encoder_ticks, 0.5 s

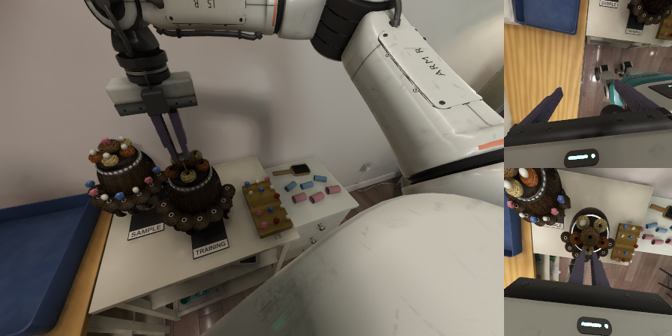R joints 116 20 -102 81 -65 91 75, 487 -77 338, 0 0 -100, -26 -96 0, 14. L joints 28 138 17 115 -27 106 -150, 207 309 512, 0 0 -100, 0 -100 0, 128. Torso joints 368. Base. Head -34 45. Camera 137 -45 600, 59 -39 -71, -56 -83 0
3373,2270,885,2974,1309,3085,2898,14,2361,3618,2245,3358,1746,3256,344,128,368,0,0,2048,1661,2561

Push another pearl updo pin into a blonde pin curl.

3340,2279,868,3007,1281,3042,2914,0,2361,3618,2245,3358,1746,3256,344,128,368,0,0,2048,1662,2561
